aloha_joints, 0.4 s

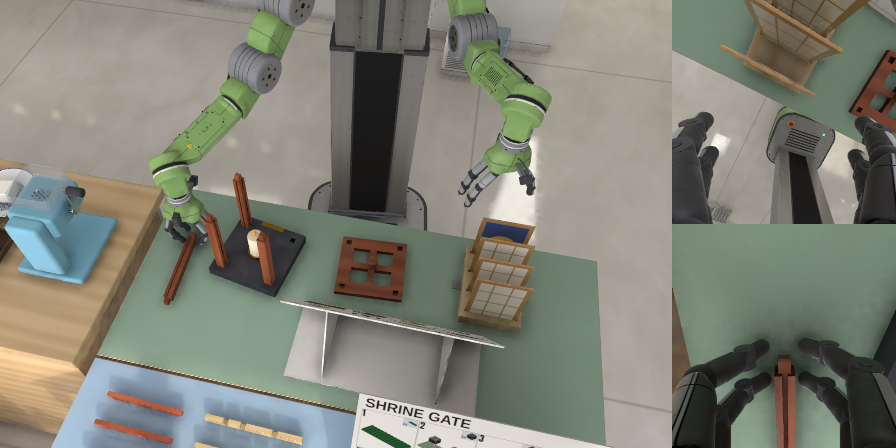R joints 33 14 19 46 151 95 33, 462 -441 796, -1 1 -100, 8 100 1, 25, tips 18 -20 147, 18 21 147, -18 22 146, -18 -21 147. L joints 15 -35 82 61 128 138 -138, 425 286 1011, 0 0 -100, 32 -95 0, 126, tips 18 74 147, 18 -74 147, -18 -74 147, -18 74 147. Torso joints 841. Base. Camera 1305 2 2031, -59 -5 -80, -9 100 0
[0.257, -0.608, 1.437, 1.058, 2.231, 2.406, -2.417, 1.00, 0.018, 0.074, 0.147, 0.018, -0.074, 0.147, -0.018, -0.074, 0.147, -0.018, 0.074, 0.147, 0.571, 0.240, 0.334, 0.807, 2.644, 1.664, 0.581, 0.20, 0.018, -0.020, 0.147, 0.018, 0.021, 0.147, -0.018, 0.022, 0.146, -0.018, -0.021, 0.147, 0.841, 0.000, 0.000, 0.000]

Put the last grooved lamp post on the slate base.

[0.257, -0.607, 1.437, 1.057, 2.230, 2.406, -2.417, 1.00, 0.018, 0.074, 0.147, 0.018, -0.074, 0.147, -0.018, -0.074, 0.147, -0.018, 0.074, 0.147, 0.570, 0.248, 0.323, 0.799, 2.651, 1.648, 0.589, 0.09, 0.018, -0.013, 0.147, 0.018, 0.013, 0.147, -0.018, 0.014, 0.146, -0.018, -0.015, 0.146, 0.841, 0.000, 0.000, 0.000]
